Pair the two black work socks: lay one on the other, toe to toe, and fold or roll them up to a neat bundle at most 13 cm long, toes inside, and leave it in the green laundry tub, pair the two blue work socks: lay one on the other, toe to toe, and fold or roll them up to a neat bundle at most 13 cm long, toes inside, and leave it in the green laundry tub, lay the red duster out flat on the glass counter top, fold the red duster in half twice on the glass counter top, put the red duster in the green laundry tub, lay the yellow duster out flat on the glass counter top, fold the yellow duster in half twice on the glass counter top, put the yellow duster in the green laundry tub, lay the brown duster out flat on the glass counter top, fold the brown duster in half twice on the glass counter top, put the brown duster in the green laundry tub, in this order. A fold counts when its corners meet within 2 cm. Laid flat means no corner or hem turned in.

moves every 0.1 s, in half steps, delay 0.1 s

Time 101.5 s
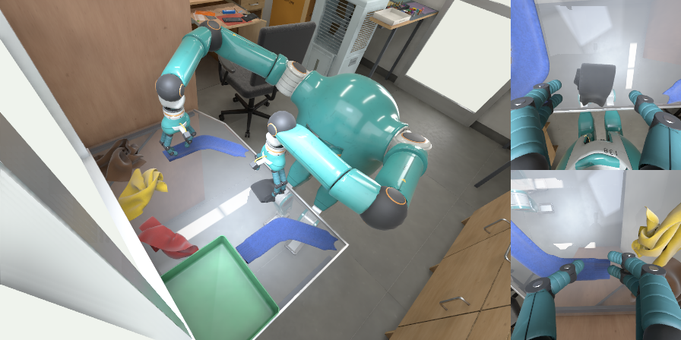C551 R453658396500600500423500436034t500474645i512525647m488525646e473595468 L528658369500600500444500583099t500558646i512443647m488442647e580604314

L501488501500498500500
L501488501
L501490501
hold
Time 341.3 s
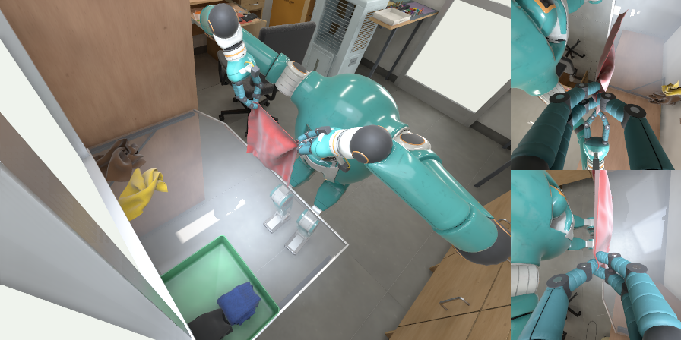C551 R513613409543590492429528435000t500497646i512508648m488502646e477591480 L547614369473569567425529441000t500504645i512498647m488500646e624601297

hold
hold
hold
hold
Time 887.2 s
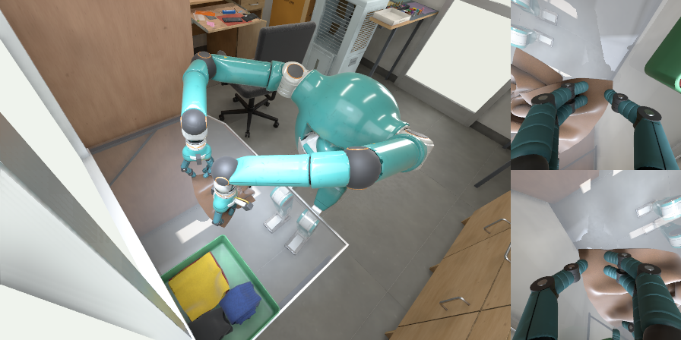C551 R470673381500600500596500527023t500480645i512520646m488519646e468616455 L496675341500600500456500410023t500521646i512481646m488481647e567595333

R496522501501500493500 L499516501
R496522501 L499516501503500500500
R500514500 L499510499
R503508500 L500508500
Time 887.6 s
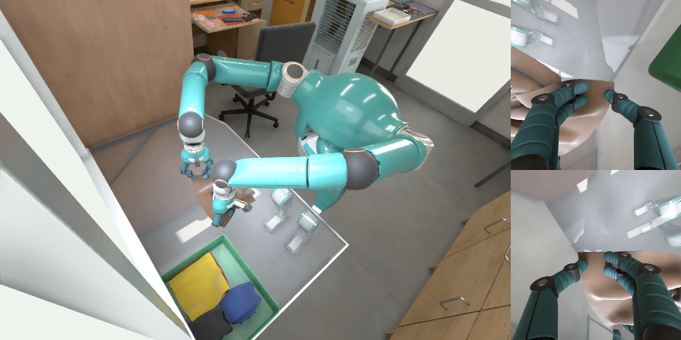C551 R470677381503600501596497527022t500480645i512520646m488519646e468618455 L495677341500600502456502410023t500520646i512481646m488481647e566597332

R500508500 L500510500
R500510500 L501510501
R500508500 L501510501t500501500
Rt500498501
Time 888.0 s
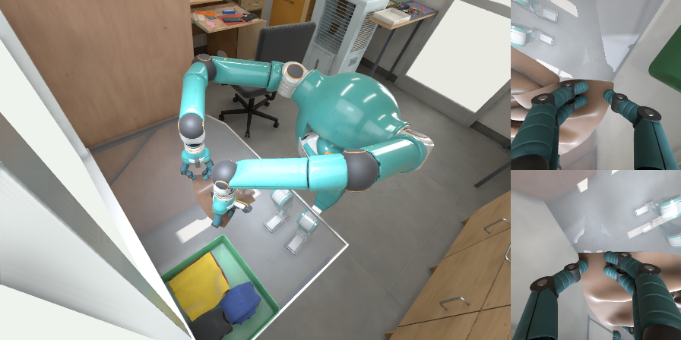C551 R470677381503600500596497527022t500481645i512520646m488519646e468618455 L495677341500600501456501410022t500520645i512481646m488481647e566597332

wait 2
Rt500502501i500496500m500497500 Lt500498501i500503500m500504500
Rt500503501m500496500 Lt500497501i500504500m500505500
Rt500504500i500496500m500496500 Lt500497501i500504500m500505500
Rt500504500i500495500m500496500 Lt500496501i500504501m500505500
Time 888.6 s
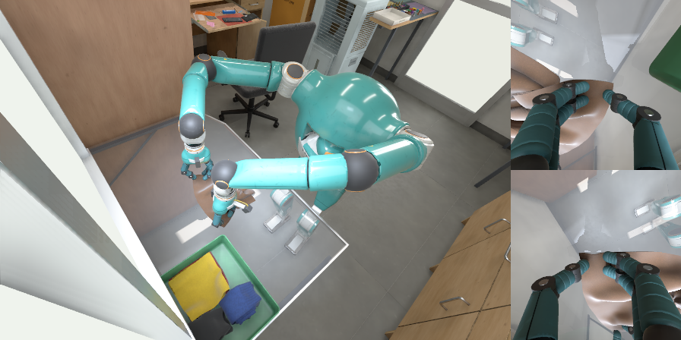C551 R470677381503600500596497527017t500483645i512517646m488517646e468618455 L495677341500600501456501410018t500518645i512483646m488483647e566597332

Rt500504500m500496500 Lt500496501i500504501m500505500
Rt500503501i500496500m500496500 Lt500496501i500505500m500505500
Rt500503501i500496500m500496500 Lt500496501i500505500m500505500
Rt500503501i500496500m500496500 Lt500496500i500505500m500505500
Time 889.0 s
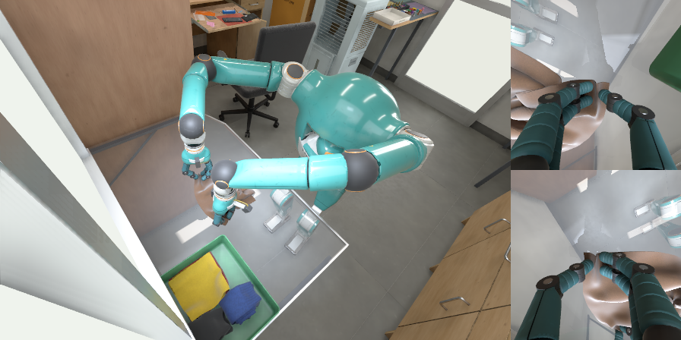C551 R470677381503600500596497527007t500488644i512512646m488512646e468618455 L495677341500600501456501410006t500512645i512488647m488489647e566597332

Rt500503501i500496500m500496500 Lt500496500i500505500m500505500
Rt500503501i500496500m500496500 L501510501500500497500t500496500i500505500m500506500
Rt500503501i500496500m500495500 Lt500501500i500505500m500506500
Rt500504500i500495500m500495500 Li500506499m500507499
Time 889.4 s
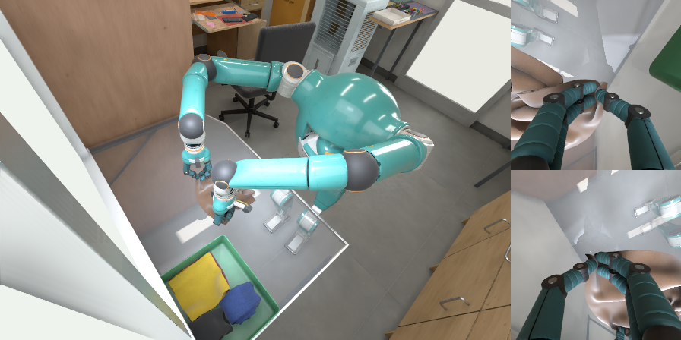C551 R470677381503600500596497527000t500493645i512508646m488508647e468618455 L495677341500600501456501410000t500508646i512493647m488493647e566597332

Rt500499500i500495500m500494500 Lt500498499i500502499m500503499
Ri500494499m500493499 Lt500489496i500507496m500508496
Rt500502499i500498499m500497499 Lt500480491i500513493m500514493
Rt500512495i500492496m500492495 Lt500476487i500518491m500518490
Rt500520490i500486493m500486492
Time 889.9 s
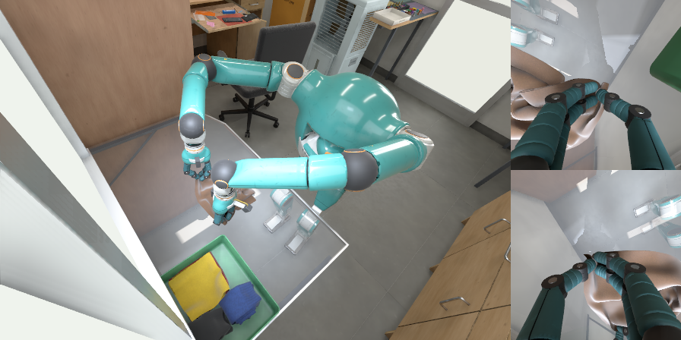C551 R470677381503600500596497527000t500491646i512506647m488505648e468618455 L495677341500600501456501410000t500509645i512494647m488496647e566597333

Rt500525486i500482490m500481489
Li500518490
Rt500523487m500481490
hold
Li500518491
hold
L501508499
R499502501501498499500 L501504499501502499500
R499496501501496499500 L501498499501506499500
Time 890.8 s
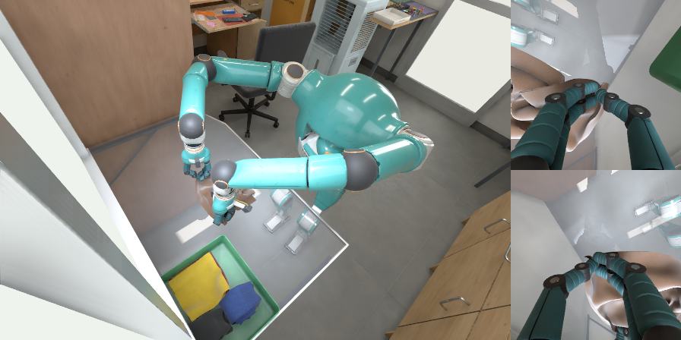C551 R470677381503600500596497527000t500494645i512504646m488506647e468618455 L495677341500600501456501410000t500508645i512495647m488496647e566597332

R499490501500496500500e500490500 L503490500500508500500
R499482501500494500500e501482499 L503482500500508500500
R499470504500488500500e501484501 L507470499500514500500
R496460504500480500500 L508460497501522499500
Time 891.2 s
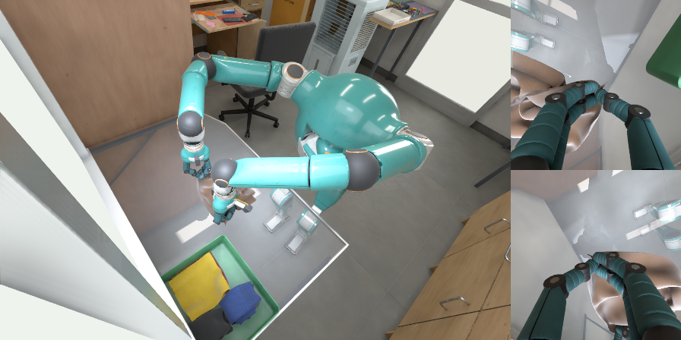C551 R470674382503600501595497532000t500495645i512504646m488506647e468617455 L496674341501600502450502413000t500508645i512495647m488496647e567596332

R497460506501478501500 L513460499503526497500
R496456504500478500500 L511458497501524499500
R499474501500486500500 L508474497501514499500
R499492501 L503492500
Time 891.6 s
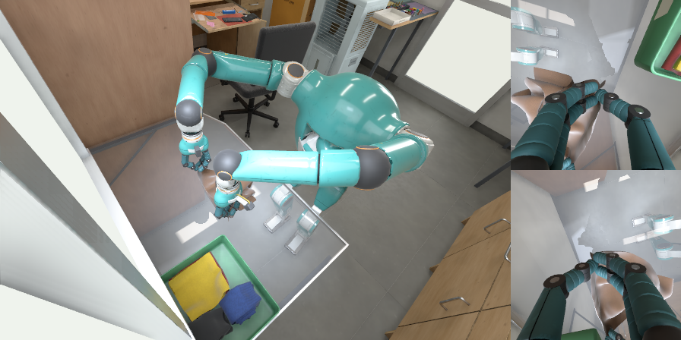C551 R469665383503600501589497546000t500495645i512504646m488506647e468613456 L498666340502600502436503423000t500508645i512495646m488496647e570592331

L500502500500500500500
hold
hold
hold
hold
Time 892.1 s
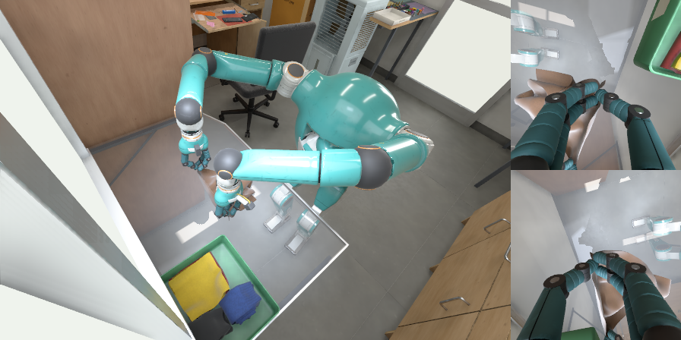C551 R469665383503600501588497547000t500495645i512504646m488506647e469613456 L499666340502600502436503423000t500508645i512495646m488496647e570591330

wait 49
R506476503499494501500 L511476506499508501500
R510452507497488503500 L520452511497514503500
R513440510499484504500 L526438514497516503500
R511442511499484504500 L527442515497516503500
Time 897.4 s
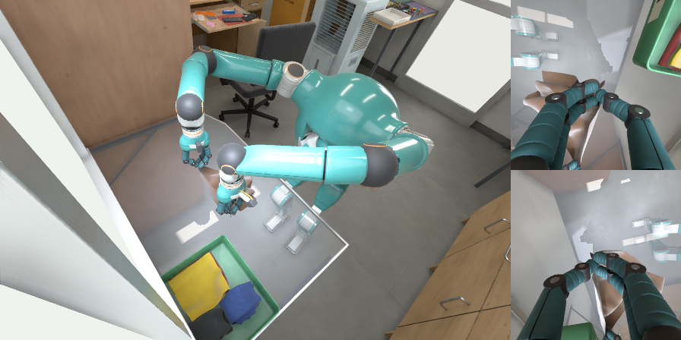C551 R470660383502600500586498550000t500495645i512504646m488506647e469611457 L501661341501600501432502427000t500508645i512495646m488496647e572587330

R511442511497484503500 L526442514497514503500
R516442513497486503500e507468513 L527442515497514503500
R523440517499492504500 L531442520497510503500e534454503
R527440521499498504500 L534440523497504503500
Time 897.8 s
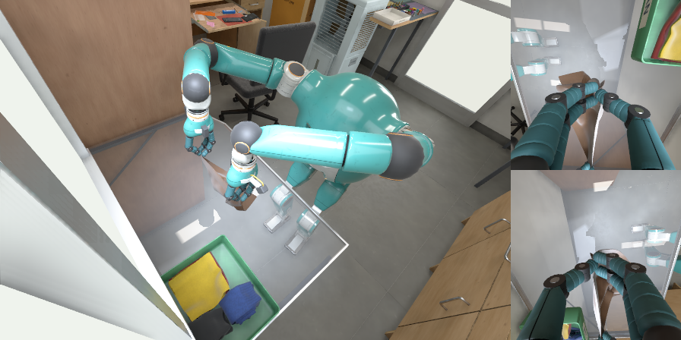C551 R473648386499600498580502560000t500495645i512504646m488506647e470605459 L506648345499600499424498435000t500508645i512495646m488496647e579578329

R533440524497500503500 L535438524497500503500
R534442528497500503500 L535442524497498503500
R537442528497500503500 L537444525497500503500e535474496
R537446528 L541446527e530490484
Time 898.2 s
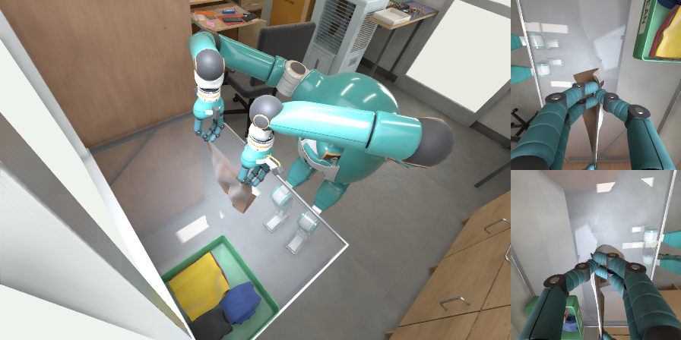C551 R481633392495600496579506561000t500495645i512504646m488506647e472598464 L515633351495600496423494436000t500508645i512495646m488496647e589567329

R540452531 L543452528e525496483
R541456532503500497500e511472514 L544456530e521498484
R544460535e514468517 L544460532501500496500e518500487
R545462537504500496500e513472516 L545462534504500496500e517494494
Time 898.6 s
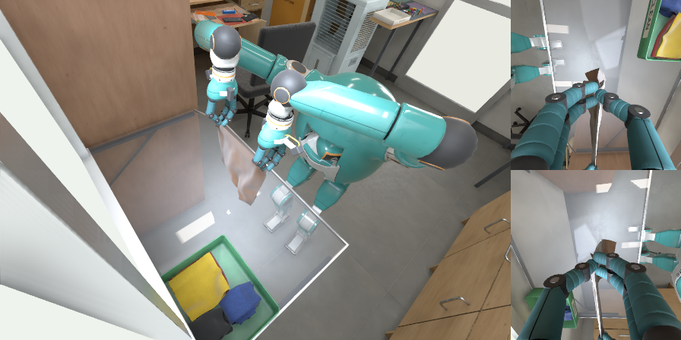C551 R488624398496600496579506561000t500495645i512504646m488506647e473594466 L523624357495600496423494436000t500508645i512495646m488496647e593567327

R547466538504500496500e510480513 L548468537504500496500e516496493
R548472539504500496500e509484514 L551472537503500494500e516498493
R551480539507500493500e507486513 L552480538506500491500
R552488541508500489500 L555486541508500489500
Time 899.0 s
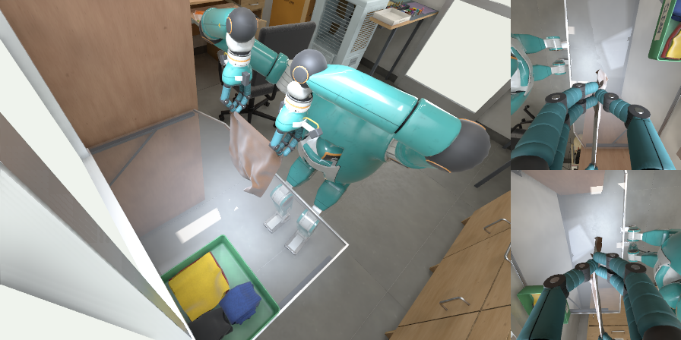C551 R499617406498600498579503561000t500495645i512504646m488506647e476589470 L533617364498600499423498436000t500508645i512495646m488496647e597566325

R554494545510500487500 L557494542508500489500e510498496
R552500544510500490500 L552500541508500489500e500514489
R534500528507500493500 L533500527e496514490
hold
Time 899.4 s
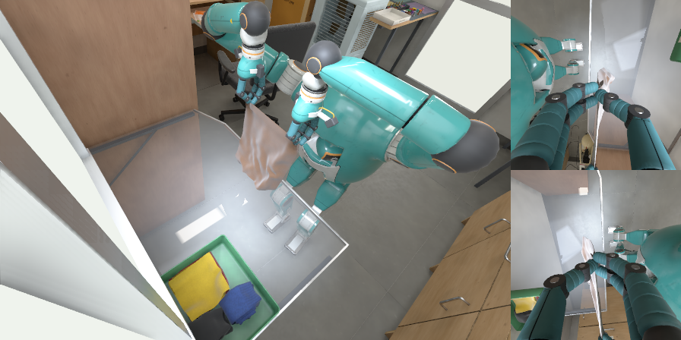C551 R511615415505600504579493561000t500495645i512504646m488506647e477587473 L545615374505600504423507436000t500508645i512495646m488496647e599566324

hold
L499502499
hold
hold
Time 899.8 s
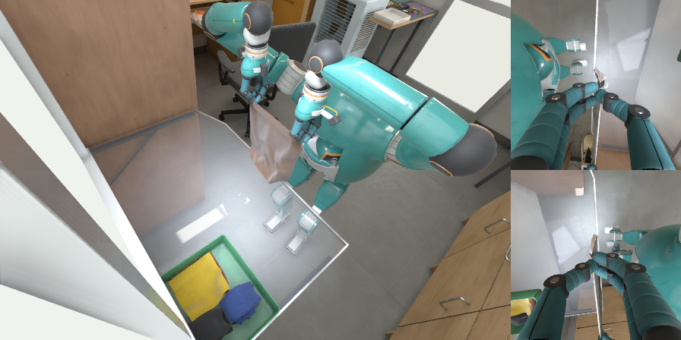C551 R512615416507600505579491561000t500495645i512504646m488506647e477587473 L546615375506600505423508436000t500508645i512495646m488496647e599567323

hold
hold
hold
hold
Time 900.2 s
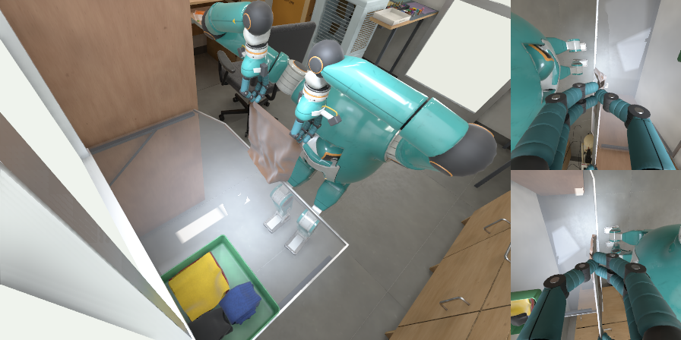C551 R512615416507600506579491561000t500495645i512504646m488506647e477587473 L546615375506600505423508436000t500508645i512495646m488496647e599567323

hold
hold
hold
hold
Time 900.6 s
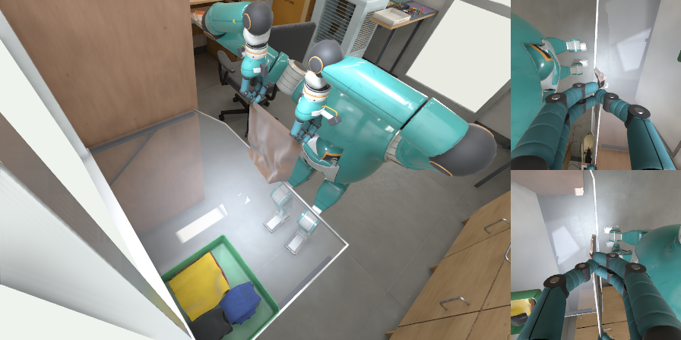C551 R512615416507600506579491561000t500495645i512504646m488506647e477587473 L546615375506600505423508436000t500508645i512495646m488496647e599567323

hold
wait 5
R518504515504500496500 L520504514506500494500
R537508531508498489500 L538508530508500489500
R543512534510498487500 L544512535510498487500
